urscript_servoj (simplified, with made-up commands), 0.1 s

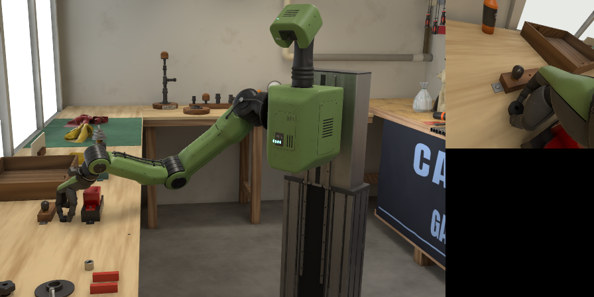R joints 28 37 83 -95 76, 553 -512 15, 19 2 -98, 7 -100 0, 14, tips 15 26 124, 16 66 125, 7 43 71, -10 40 63. Torso joints 659. Base. Camera 1282 835 565, -71 -67 -22, -69 73 1
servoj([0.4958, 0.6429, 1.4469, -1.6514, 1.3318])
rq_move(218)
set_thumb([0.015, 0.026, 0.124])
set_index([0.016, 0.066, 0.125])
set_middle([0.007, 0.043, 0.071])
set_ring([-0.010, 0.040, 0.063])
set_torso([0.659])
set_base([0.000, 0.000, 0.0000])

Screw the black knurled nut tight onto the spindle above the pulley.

rq_move(255)
set_thumb([0.016, 0.035, 0.122])
set_index([0.017, 0.057, 0.123])
set_middle([0.007, 0.043, 0.068])
set_ring([-0.010, 0.040, 0.060])
set_base([0.000, 0.000, 0.0002])
